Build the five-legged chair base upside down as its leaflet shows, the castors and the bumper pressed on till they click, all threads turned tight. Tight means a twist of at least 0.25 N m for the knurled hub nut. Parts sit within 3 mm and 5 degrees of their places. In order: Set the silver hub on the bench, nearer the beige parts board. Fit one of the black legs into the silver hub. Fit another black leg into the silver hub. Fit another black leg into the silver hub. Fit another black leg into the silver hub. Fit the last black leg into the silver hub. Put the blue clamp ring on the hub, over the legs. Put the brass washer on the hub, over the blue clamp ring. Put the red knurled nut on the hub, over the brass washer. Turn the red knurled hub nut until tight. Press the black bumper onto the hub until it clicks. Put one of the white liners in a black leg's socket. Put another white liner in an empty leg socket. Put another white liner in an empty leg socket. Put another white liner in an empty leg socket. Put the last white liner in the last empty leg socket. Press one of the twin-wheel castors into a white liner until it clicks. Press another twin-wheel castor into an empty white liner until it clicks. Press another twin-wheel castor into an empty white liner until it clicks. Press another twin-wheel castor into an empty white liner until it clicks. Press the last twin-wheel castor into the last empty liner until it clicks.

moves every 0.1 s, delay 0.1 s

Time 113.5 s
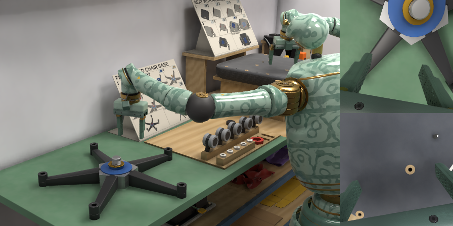C519 R635621793498597522599500510110e707582782 L473652645498600500409498542070e527610596

L543496548500526499500
L545499547500526499500
L547500545500527499500
L549500543500527499500
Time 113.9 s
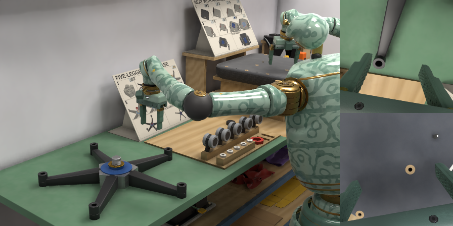C519 R635621793498597522599500510110e707582782 L492651665499600500432499573070e525610601

L550500540500527499500
L552500539500527499500e494495521
L554500537500527499500e494494523
L555500535500527499500e494497527
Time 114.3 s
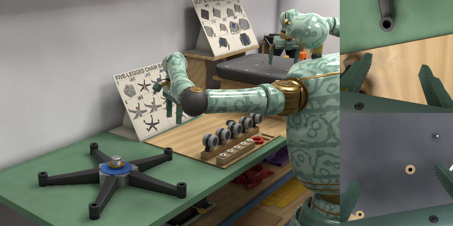C519 R635620793498597523599500510110e707582782 L513650681499600500465500594070e522608610

L556500532500527499500e494500531
L557500529500527499500
L559500527500527499500
L560500525500526499500
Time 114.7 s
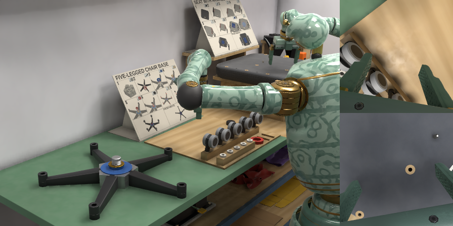C519 R635621793498597522599500510110e707582782 L537651694499600500504500600070e520608624

L562501522500526499500
L562501520500526500500
L562503518500526500500
L562506515500526499500
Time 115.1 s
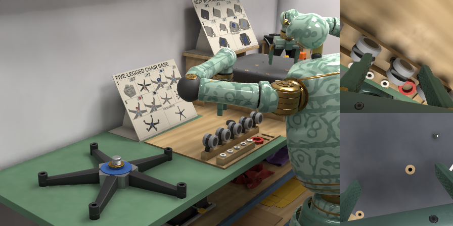C519 R635621793498597522599500510110e707582782 L563651702498600500541501591070e521606644

L562512512500525499500
L560519510500523499500e518518551
L550528508500519499500
L539534505500515499500
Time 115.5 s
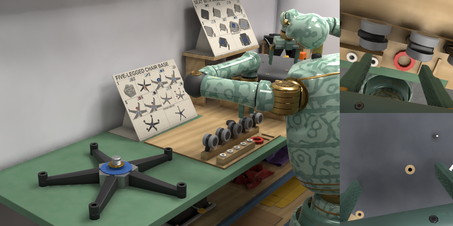C519 R635621793498597522599500510110e707582782 L587659707499600500569501573070e529613665

L522531502500509499500
L510524500
L503513500
hold
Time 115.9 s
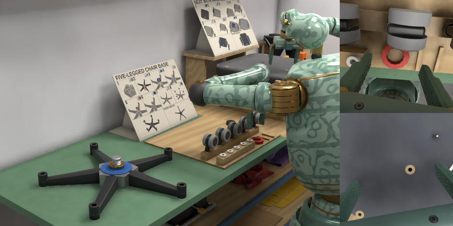C519 R635621793498597522599500510110e707582782 L593669707500600500574500567070e532621669

hold
hold
L503507495501501500500
L506514492
L505518493500501500500
